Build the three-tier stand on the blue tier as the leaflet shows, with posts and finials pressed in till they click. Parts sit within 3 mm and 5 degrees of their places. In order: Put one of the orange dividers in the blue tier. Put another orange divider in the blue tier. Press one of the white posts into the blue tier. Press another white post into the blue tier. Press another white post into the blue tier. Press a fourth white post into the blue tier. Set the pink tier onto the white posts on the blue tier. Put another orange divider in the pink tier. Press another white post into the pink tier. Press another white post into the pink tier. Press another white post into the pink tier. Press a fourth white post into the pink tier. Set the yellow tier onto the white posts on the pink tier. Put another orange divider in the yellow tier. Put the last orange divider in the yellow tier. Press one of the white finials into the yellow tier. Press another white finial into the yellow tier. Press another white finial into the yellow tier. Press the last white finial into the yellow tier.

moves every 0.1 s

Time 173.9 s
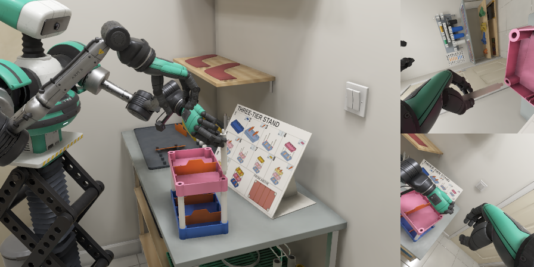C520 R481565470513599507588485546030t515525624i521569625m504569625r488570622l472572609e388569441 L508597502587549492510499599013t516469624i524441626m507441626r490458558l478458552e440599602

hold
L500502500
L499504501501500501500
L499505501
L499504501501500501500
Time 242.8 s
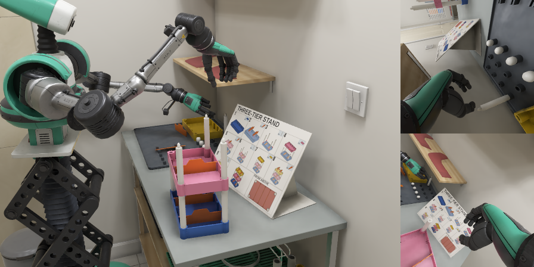C520 R509565537510599511565485574030t515525624i521569625m504569625r488570622l472572609e433569477 L506635681581549532464499593032t515476624i524430625m506429625r490460566l479461560e376597697

L520520523500496496500
L513514515500497497500
L507505507
L502502501
hold
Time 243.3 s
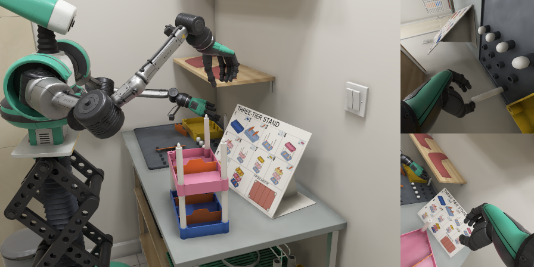C520 R509565537510599511565485574030t515525624i521569625m504569625r488570622l472572609e433569477 L511640687582545535461500592032t515476624i524430625m506429625r490460566l479461560e381603692

hold
hold
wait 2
L503501502
L507503503
L512506505
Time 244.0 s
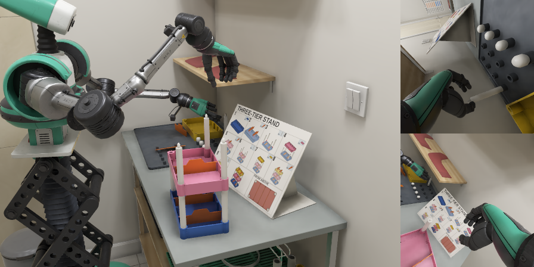C520 R509565537510599511565485574030t515525624i521569625m504569625r488570622l472572609e433569477 L513640688582545535461500592032t515476624i524430625m506429625r490460566l479461560e382604691

L516508506
L518509507500501500500
L517509506
L513507505
L509505503500500500500
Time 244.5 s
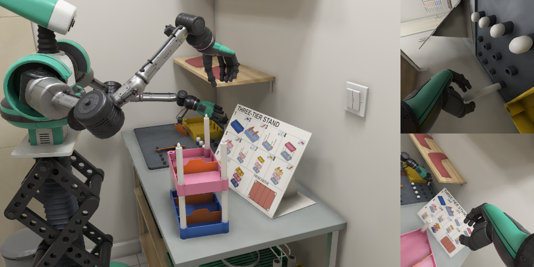C520 R509565537510599511565485574030t515525624i521569625m504569625r488570622l472572609e433569477 L521645691582545534462500592032t515476624i524430625m506429625r490460566l479461560e392607684

L505502502
hold
hold
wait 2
Lt500495500i500505500m500504500
hold
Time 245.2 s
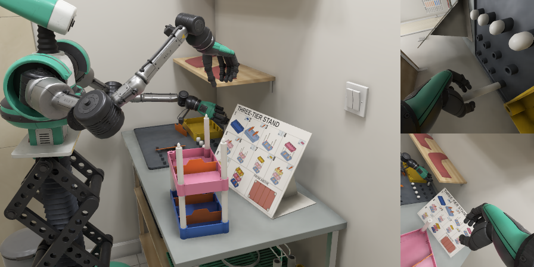C520 R509565537510599511565485574030t515525624i521569625m504569625r488570622l472572609e433569477 L522645692582545534462500592027t515474624i524432625m506431625r490460566l479461560e394607682

Li500505500m500504500
Lt500496500i500505500m500504500
Li500505500m500504500
Lt500497500i500505500m500504500
Lt500496500i500505500m500504500
